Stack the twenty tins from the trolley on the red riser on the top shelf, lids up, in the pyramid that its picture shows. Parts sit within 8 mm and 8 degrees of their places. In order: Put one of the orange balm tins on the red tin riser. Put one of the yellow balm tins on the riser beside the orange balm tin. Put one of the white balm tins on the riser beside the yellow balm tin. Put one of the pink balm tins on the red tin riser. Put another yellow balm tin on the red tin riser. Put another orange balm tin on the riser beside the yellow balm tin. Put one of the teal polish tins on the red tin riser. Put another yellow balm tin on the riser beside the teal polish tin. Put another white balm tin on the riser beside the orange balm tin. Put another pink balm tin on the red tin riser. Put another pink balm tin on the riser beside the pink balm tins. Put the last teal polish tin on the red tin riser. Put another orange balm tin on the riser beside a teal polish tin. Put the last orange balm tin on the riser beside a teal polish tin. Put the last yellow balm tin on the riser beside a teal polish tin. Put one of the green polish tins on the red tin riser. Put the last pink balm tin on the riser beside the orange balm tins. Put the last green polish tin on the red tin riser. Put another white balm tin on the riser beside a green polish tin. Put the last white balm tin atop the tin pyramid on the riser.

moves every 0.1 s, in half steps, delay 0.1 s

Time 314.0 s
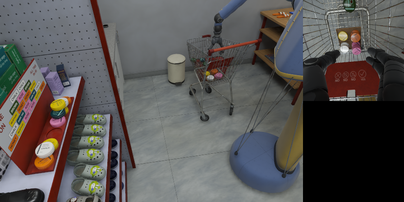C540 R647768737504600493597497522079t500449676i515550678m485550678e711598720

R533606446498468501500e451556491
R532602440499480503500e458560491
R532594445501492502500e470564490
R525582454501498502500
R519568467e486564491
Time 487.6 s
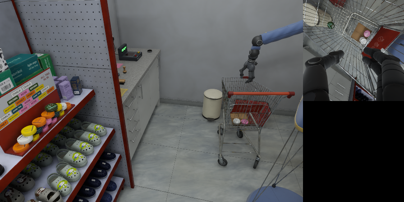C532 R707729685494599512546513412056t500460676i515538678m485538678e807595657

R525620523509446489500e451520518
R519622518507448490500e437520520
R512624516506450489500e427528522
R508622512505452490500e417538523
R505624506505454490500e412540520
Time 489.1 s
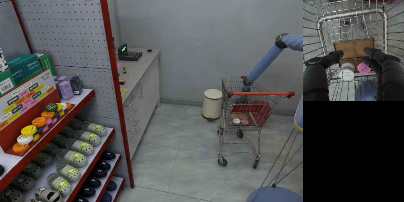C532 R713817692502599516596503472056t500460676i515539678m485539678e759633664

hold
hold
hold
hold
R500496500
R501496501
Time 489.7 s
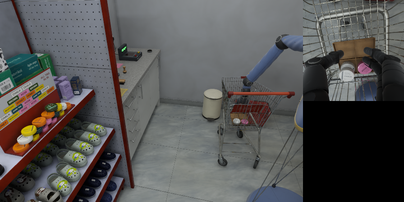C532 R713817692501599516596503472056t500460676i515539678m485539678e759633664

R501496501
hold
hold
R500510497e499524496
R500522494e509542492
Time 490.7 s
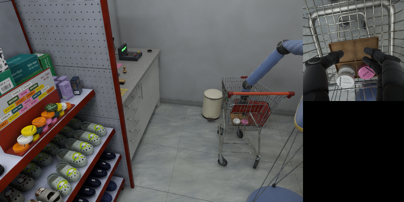C532 R713827692502599517596503471056t500460676i515539678m485539678e763646661

R502516514e505532490
R502504523e509526492
R503496527
R502490528
R500490527
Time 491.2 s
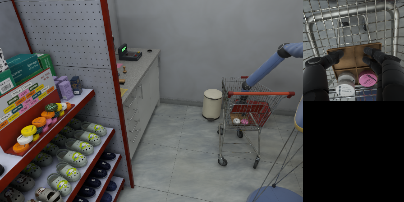C532 R714829698502599517596503471056t500460676i515539678m485539678e765650660

R501490524
R502492523
R501492518
R501492513
R501494507t500500501
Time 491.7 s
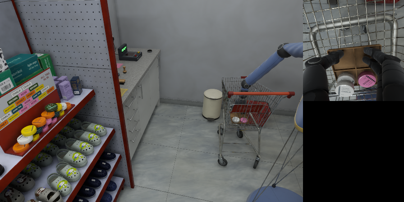C532 R714828703502599517596503471056t500460676i515539678m485539678e764650660

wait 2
Rt500499500
R500494497
R500484489
R502472476
R506466456500504500500
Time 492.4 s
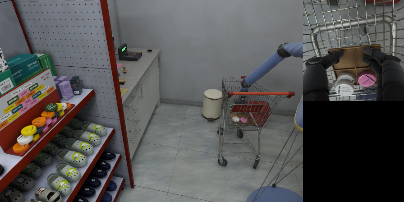C532 R714827703502598517596503471057t500460677i515539678m485539678e765649660

R511466441499508501500
R517474430498514504500t500501500
R520484424497518506500
R524494420497522506500
R522500424497520506500e528502495
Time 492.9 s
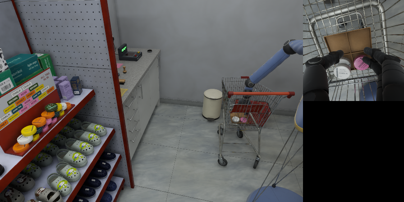C532 R718820685501599516592506460056t500460677i515539678m485539678e778643660

R519502436496516504500
R514502451497512503500
R509500472
hold
R500498497
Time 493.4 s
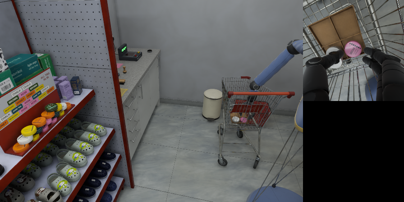C532 R721821673500599515586508450056t500460677i515539678m485539678e782644659

hold
hold
hold
R497508500500504503500
R494518503500508503500
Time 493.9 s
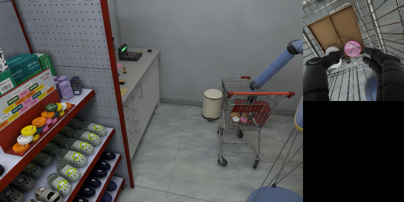C532 R721822673499599514586508449056t500460677i515539678m485539678e782644659

R494526503499508501500
R497526506
R500522503501502501500
R500514503
R500506500
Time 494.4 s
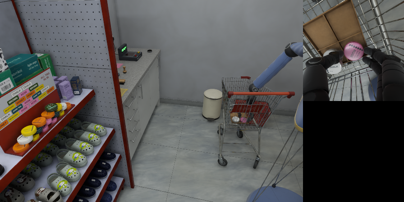C532 R720829674499599514584509446056t500460677i515539678m485539678e778649658

hold
hold
Rt500505500i500496500m500496500
Ri500495500m500495500
Rt500506500
Rt500506500i500495500m500495500
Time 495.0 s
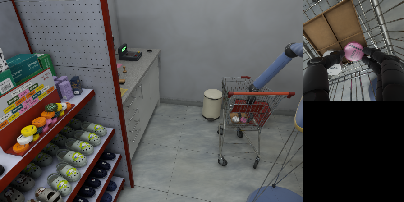C532 R720829674499599514584509446049t500464677i515536678m485535678e778650658

Rt500506500i500495500m500495500
Rt500506500m500495500
Rt500506500i500495500m500501500
Rt500502499i500499500m500499500
Rt500506498i500496499m500495499
Rt500510496i500492498m500491498
Rt500513496i500490498m500489498
R500498497500500500500
hold
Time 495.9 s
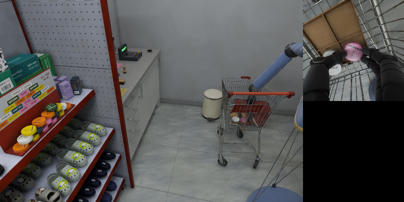C532 R720829674499599514584509446041t500470677i515533678m485533679e778650658

hold
R502480496
R500456492
R499428490e527458508
R496410496
R494392514
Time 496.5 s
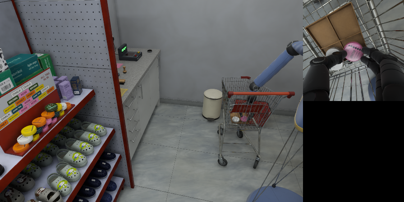C532 R720818673499599515584509446041t500470677i515533678m485533679e785641659

R490382531500502500500
R489378543499508501500
R489376543497516500500e537442501
R487372536496524501500e537448498
R486368524497530503500e537452496
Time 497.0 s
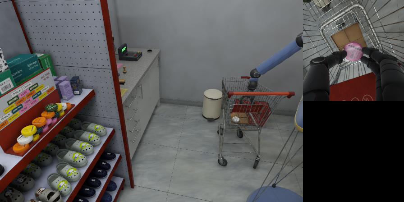C532 R718791681498599514580510441041t500470677i515533678m485533679e796628659

R488368508496536504500e544456492
R487364498496540504500e539458491
R486366491496540504500
R482366487494542503500
R478366482494544503500
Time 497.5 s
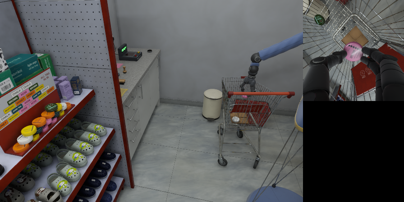C532 R714753683498599511554511417041t500470677i515533679m485533679e810614656

R471368478493544504500
R465372475493546504500
R461374473494546503500e484470509
R454376472493544501500
R450380473493542501500
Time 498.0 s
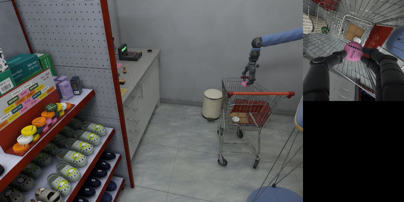C532 R706719678497600508516508402041t500470677i515533679m485533679e810607656

R461408476494534500500
R471436481497524500500
R478452485497518500500e479476506
R476450486497516500500e479460506
R476448486497516500500e480454505
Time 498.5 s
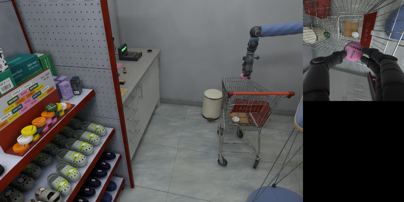C532 R698701674497600505492505400041t500470677i515533679m485533679e805603658

R474444484497518500500e474454505
R471438483497520500500e473446503
R468434480497520500500e470446503
R465428480497520500500e470440500
R456416476497524500500e459430500
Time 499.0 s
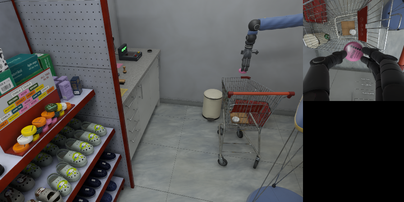C532 R689685670497600503473502404041t500470677i515533679m485533679e796585659

R451408474497526500500e458420496
R454416474497522500500e459418492
R467436479497514500500e471432489
R483464488499508501500e485464492
hold
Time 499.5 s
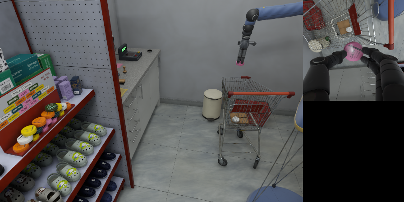C532 R679667665497600502457500410041t500470677i515533679m485533679e788568658

R503500497500500500500
R500498497
hold
B503503504
B509509511
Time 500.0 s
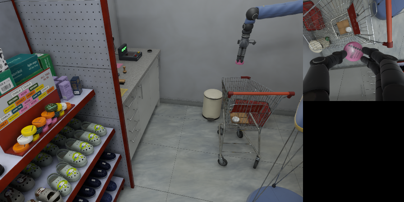C532 R678666665497600502456500410041t500470677i515533679m485533679e787566657

B514514517
B519519523
B525525531
B529530537
B533535542
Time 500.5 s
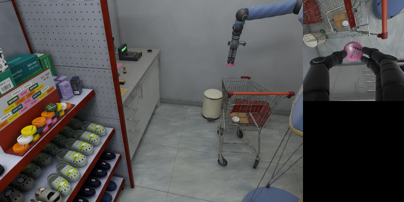C532 R648666657497600501464500407041t500470677i515533679m485533679e750566659

B537539547
B540543552
B542546555
B546550560
B547551561
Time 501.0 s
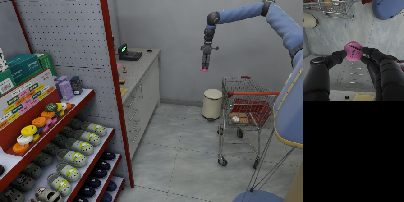C532 R592666635497600501480500402041t500470677i515533679m485533679e698566655

B548553563
B549554564
B550554565
B550554565
B548552563
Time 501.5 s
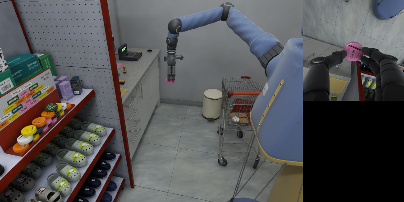C532 R520666589497600500503500400041t500470677i515533679m485533679e619566633

B546550560
B545549559
B543546556
B539542551
B536539546
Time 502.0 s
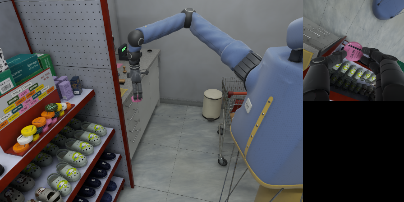C532 R463666531497600499525500403041t500470677i515533679m485533679e551566596

B532534541
B528529536
B523524529
B518519523
B513513516
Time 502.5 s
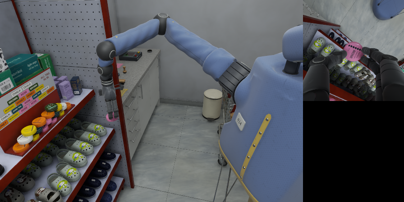C532 R434666486497600499539500408041t500470677i515533679m485533679e511567564

B507507510
hold
hold
hold
hold
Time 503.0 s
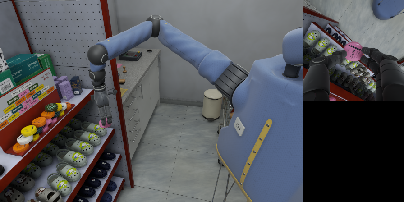C532 R429666476497600499542500409041t500470677i515533679m485533679e503567556

hold
R479484492
R458468493
R439456491e473460459
R425450490e471440445
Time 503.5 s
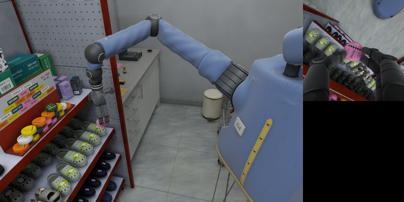C532 R424663475497600499542500409041t500470677i515533679m485533679e500565553

R411442487e464444438
R404440488e457458433
R400444489e453468429
R400448492e450472423
R396450494
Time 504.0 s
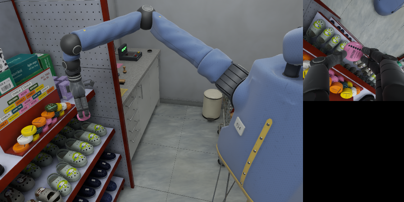C532 R400649474498600498542499409041t500470677i515533679m485533679e490551536

R394450495503500503500
R394458495
R391464498e439496393
R394478503e439506390
R396486506e436522385
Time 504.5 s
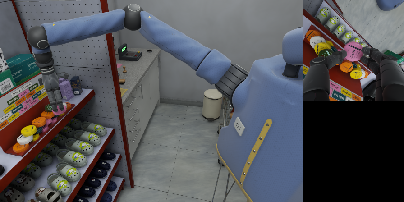C532 R368638474498600498542499409041t500470677i515533679m485533679e472546506

R412502508e440536392
R430512507
R453520508
R471522508
R491514505
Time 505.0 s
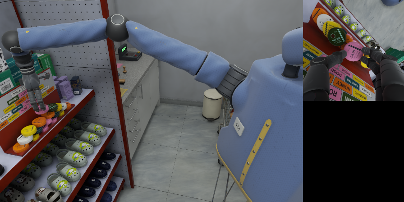C532 R348641476498600498541499409041t500470677i515533679m485533679e461552487

hold
hold
hold
R504508496501500501500
R504518493501502501500
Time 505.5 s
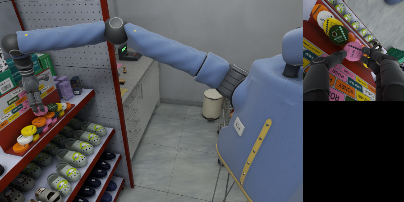C532 R347643477497600499541500409041t500470677i515533679m485533679e460554487

R506522497
R506520497500502503500
R507518499
R507512499
R504504499
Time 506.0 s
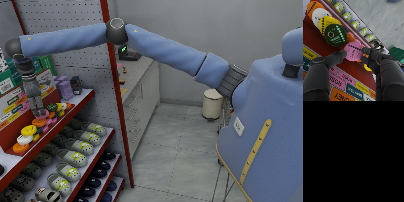C532 R347649477496600500540501408041t500470677i515533679m485533679e461556491

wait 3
R504498499
Rt500511496i500491497m500491497
Rt500503498i500497498m500497498
R504496499t500494499i500503499m500503499
R504494499t500491500i500505500m500505500
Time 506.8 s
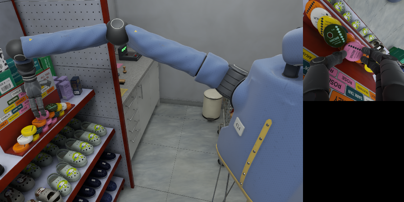C532 R347649477496600499540501408041t500469677i515533678m485533678e461557491

R504492499t500490500i500506500m500506500
R506492497t500495500m500504500
Ri500502500
hold
hold
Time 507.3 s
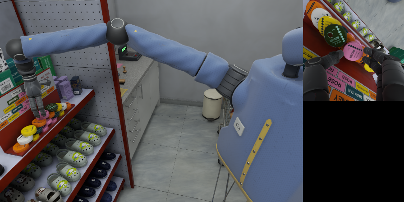C532 R347649477496600499540501408056t500460676i515538678m485538678e461556491

hold
hold
R506498495
hold
hold
R506496497
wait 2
R504484499
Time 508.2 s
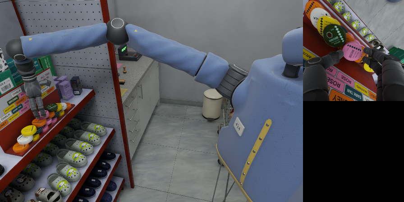C532 R347649476496600499540501408056t500460676i515538678m485538678e461556491

R506466497
R517444495
R534432490
R563438485
R588458483e544466571
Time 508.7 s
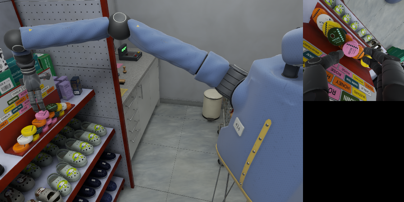C532 R351638475495600500540501408056t500460676i515538678m485538678e464551493

R605482487497502500500e555476597
R614506490496502501500e557498611
R616528493496500504500e557518617
R618542497496500504500e557530614
R619550501494500503500e558540610
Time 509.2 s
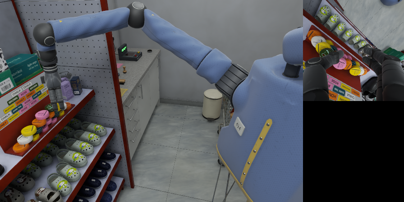C532 R379638471491600499540502408056t500460676i515538678m485538678e481545520

R619556504494500503500e557548602
R617560505496500504500e557554597
R614562508496500504500e556558590
R612564508494500503500e555562583
R604562509496500501500e551560573
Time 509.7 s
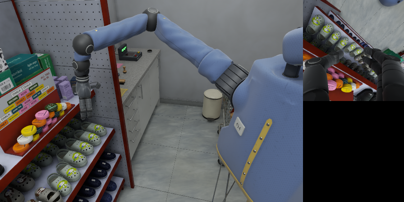C532 R412655473485599495539501408056t500460676i515538678m485538678e501559551

R593554509497500503500
R576546508
R555532506
R528514501
R509502497
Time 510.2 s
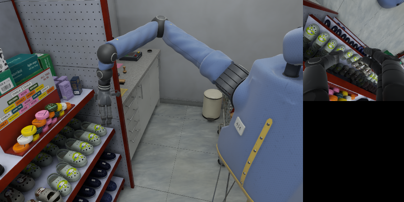C532 R428666475483598494539501408056t500460676i515538678m485538678e510569561

R503498497
hold
hold
hold
hold
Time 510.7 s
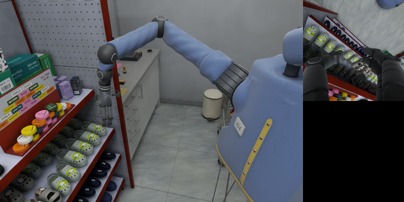C532 R429666475484598494539501408056t500460676i515538678m485538678e510569562

R501496499
hold
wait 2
B499499499
B496495496
B493491491
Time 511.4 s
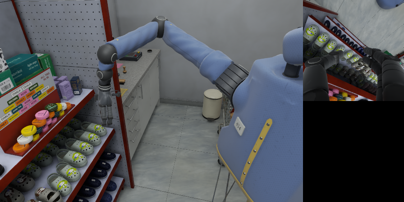C532 R428666475484599494539501408056t500460676i515538678m485538678e510569562

B489487486
B485483482
B482479478
B478475474
B475472470
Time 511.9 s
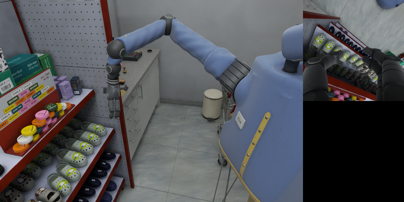C532 R440666498483599495533501406056t500460676i515538678m485538678e530570582

B473469467
B470466464
B467463461
B465460458
B464459457
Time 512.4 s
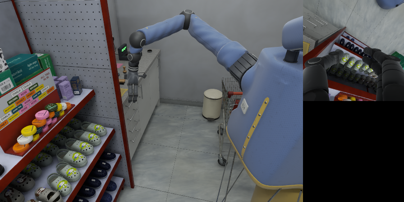C532 R463666535483599497522501402056t500460676i515538678m485538678e560570606

B462457454
B460456452
B459455451
B458454451
B458454451
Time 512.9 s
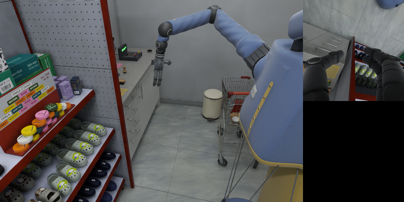C532 R510666590483599500503501400056t500460676i515538678m485538678e624570645

B459455452
B459454451
B460456453
B461457454
B463459456
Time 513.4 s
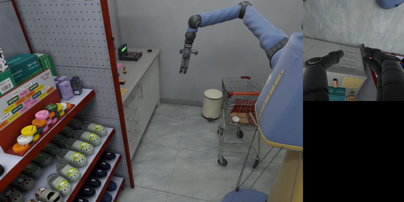C532 R564666634483598503486500401056t500460676i515538678m485538678e684569666

B464460457
B466462459
B469465463
B471467465
B475471469
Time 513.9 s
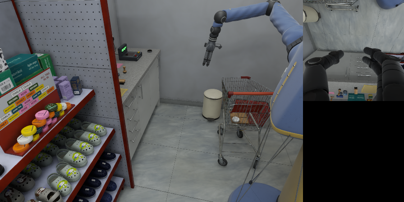C532 R614666662483598506471501404056t500460676i515538678m485538678e737569676

B477474472
B480478477
B483481480
B487485484
B491489488
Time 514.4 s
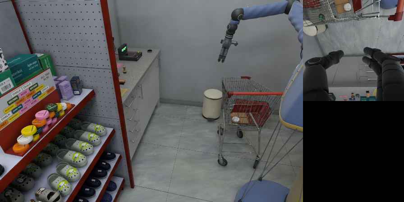C532 R647666675484598507462501407056t500460676i515538678m485538678e767569678

B495493493
hold
hold
hold
hold
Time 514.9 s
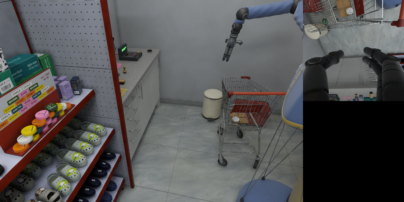C532 R653666678485599507461501408056t500460676i515538678m485538678e772569678

hold
hold
hold
hold
R516514515501498499500
